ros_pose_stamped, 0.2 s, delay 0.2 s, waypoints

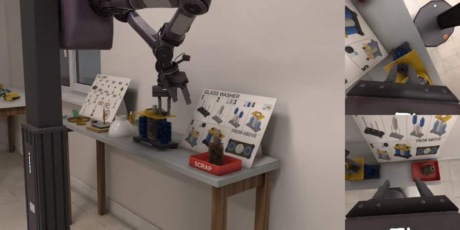R 367 -230 996, 43 0 -90, 1 -100 0, 71. L 445 -22 909, 0 0 -100, -81 59 0, 27. Base. Camera -641 -1403 1221, 62 76 -18, 77 -63 1
right_pose: {position: {x: 0.3668, y: -0.2301, z: 0.9962}, orientation: {x: -0.976, y: -0.005, z: -0.220, w: 0.001}}
right_gripper: {position: 0.0711}
left_pose: {position: {x: 0.4446, y: -0.0217, z: 0.9091}, orientation: {x: 0.452, y: -0.892, z: -0.001, w: 0.002}}
left_gripper: {position: 0.0268}
base: {forward: 0.0000, left: 0.0000, turn_left: 0.000}

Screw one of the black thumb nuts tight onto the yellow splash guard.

right_pose: {position: {x: 0.3664, y: -0.2303, z: 0.9957}, orientation: {x: -0.976, y: -0.009, z: -0.220, w: 0.004}}
left_pose: {position: {x: 0.4440, y: -0.0228, z: 0.9098}, orientation: {x: 0.453, y: -0.891, z: -0.001, w: 0.002}}
left_gripper: {position: 0.0378}
base: {forward: 0.0004, left: -0.0002, turn_left: 0.000}
